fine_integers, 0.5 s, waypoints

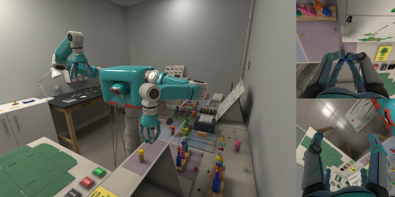R 349 -60 398, 0 0 -100, 0 100 0, 126, tips 0 -73 123, 72 0 123, 0 72 123, -72 0 123. L 416 454 145, 5 -1 -100, 69 73 3, 11, tips 0 11 123, 11 0 123, 0 -13 123, -14 0 123. Base. Camera 858 740 496, -80 -52 -29, -53 84 -5
34936,-6014,39774,0,-31391,-4,12610,0,-7256,12322,7238,0,12328,0,7238,12328,-7238,0,12328,41629,45404,14461,11446,28760,151,1070,0,1121,12287,1081,0,12286,0,-1289,12321,-1369,0,12276,0,0,0

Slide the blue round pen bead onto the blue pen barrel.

34917,-6023,39773,0,-31406,-4,12610,0,-7253,12323,7235,0,12329,0,7235,12329,-7235,0,12329,35187,50569,18843,11374,28634,182,0,0,379,11904,282,-100,11883,0,-178,11781,-564,-100,11875,-1,1,2
